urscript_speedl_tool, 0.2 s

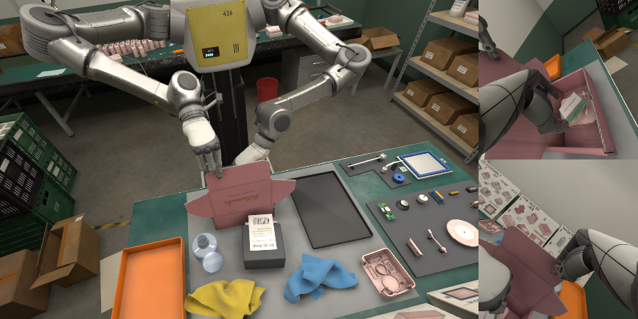R -96 448 384, 11 94 -32, 33 -34 -88, 0, tips 18 44 134, 18 57 135, 7 48 68, -11 46 61. L -29 603 468, 0 99 -13, 85 7 51, 33, tips 13 -17 134, 16 -85 135, 7 -47 80, -11 -43 71. Base. Camera 733, -6 72 69, 100 9 0

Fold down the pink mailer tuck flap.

speedl(in_tool([0.005, -0.039, 0.015, -0.67, -0.01, 0.01]), a=5) # right
rq_move(255) # right
set_thumb([0.000, 0.000, 0.000]) # right
set_index([0.000, 0.000, 0.000]) # right
set_middle([0.000, 0.000, 0.000]) # right
set_ring([0.000, 0.000, 0.000]) # right
speedl(in_tool([-0.025, 0.070, -0.061, 0.17, -0.23, 0.58]), a=5) # left
rq_move(174) # left
set_thumb([0.000, 0.000, 0.000]) # left
set_index([0.000, 0.000, 0.000]) # left
set_middle([0.000, 0.000, 0.000]) # left
set_ring([0.000, 0.000, 0.000]) # left
set_base([0.000, 0.000, 0.00])
